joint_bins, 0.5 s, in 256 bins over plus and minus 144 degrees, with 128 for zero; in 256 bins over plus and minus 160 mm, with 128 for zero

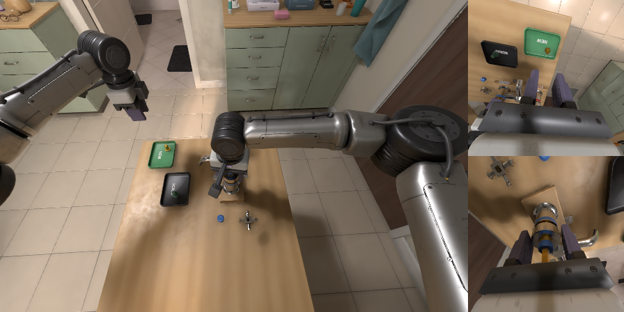R joints 95 18 -100 100 93 -81 -88, 487 -11 113, 0 0 -100, 20 98 0, 51. L joints 96 32 -88 66 92 -96 -55, 656 249 209, 0 0 -100, 100 1 0, 26. Torso joints 300. Base. Camera 231 -4 587, 56 -4 -83, -6 -100 0

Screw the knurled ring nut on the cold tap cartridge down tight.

127 128 129 128 128 127 94 30 128 128 128 128 128 128 128 72 128 128 128 128
